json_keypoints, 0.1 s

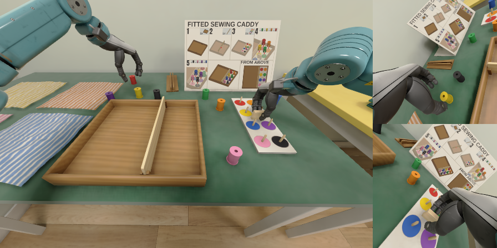R 643 -249 814, 0 0 -100, 100 -1 0, 30, tips 15 24 124, 21 69 125, 4 69 125. L 789 212 888, 0 0 -100, -87 50 0, 50, tips 15 -15 125, 21 -79 126, 4 -79 125. Base. Head 0 42. Camera 302 0 1070, 74 0 -67, 0 -100 0
{"right": {"points": [642.8, -248.5, 934.2, 617.7, -248.5, 814.2, 667.4, -248.9, 814.1], "thumb": [15.2, 24.4, 124.1], "index": [21.0, 69.1, 125.4], "middle": [4.2, 69.2, 125.1]}, "left": {"points": [789.2, 211.8, 1007.7, 759.3, 229.2, 887.7, 819.6, 194.5, 887.8], "thumb": [14.7, -14.5, 124.5], "index": [20.8, -79.2, 125.6], "middle": [3.7, -79.0, 125.4]}, "base": [0.0, 0.0, 0.000], "head": [0.000, 0.732]}

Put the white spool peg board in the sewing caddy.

{"right": {"points": [642.8, -248.6, 934.1, 618.8, -248.6, 814.2, 666.3, -249.0, 814.1], "thumb": [15.2, 26.4, 124.1], "index": [21.1, 66.1, 125.4], "middle": [4.2, 67.2, 125.1]}, "left": {"points": [789.2, 211.8, 1007.7, 759.4, 229.2, 887.6, 819.5, 194.6, 887.7], "index": [20.8, -78.8, 125.6], "middle": [3.7, -79.0, 125.3]}, "base": [0.1, 0.0, 0.000]}
